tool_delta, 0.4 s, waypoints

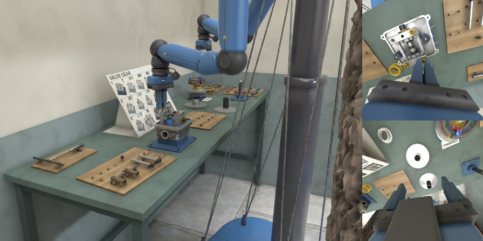R 127 219 1828, 0 100 0, 60 0 80, 94. L -82 323 1240, 0 100 0, -83 0 -55, 9. Base. Camera 484, 0 30 95, 100 0 0

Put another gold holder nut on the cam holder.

R500500500 L504492501500500602491 B500500500
